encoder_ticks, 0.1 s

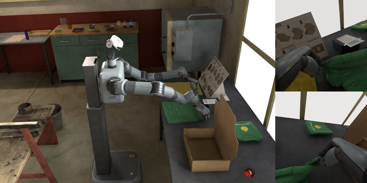R joints 91 42 -115 79 59 -51 129, 744 -165 70, 17 20 -96, 70 -71 -2, 0, tips 15 38 124, 24 49 124, 6 51 126, -13 48 121. L joints 39 28 -13 70 43 -57 17, 753 243 77, 8 -34 -94, -100 1 -9, 0, tips 17 -37 124, 24 -51 125, 6 -48 125, -13 -48 121. Torso joints 633. Base. Camera 246 -1768 1210, -1 88 -48, 100 -2 -4
3084,2529,735,2951,2721,1469,3514,0,15,38,124,24,49,124,6,51,126,-13,48,121,2488,2367,1898,2848,2533,1394,2245,0,17,-37,124,24,-51,125,6,-48,125,-13,-48,121,633,0,0,2048

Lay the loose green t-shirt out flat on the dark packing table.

3078,2524,735,2943,2720,1472,3513,0,21,74,106,22,28,114,6,38,119,-12,48,121,2490,2365,1896,2838,2534,1400,2240,0,22,-72,106,22,-28,114,6,-37,118,-13,-48,121,633,0,0,2048
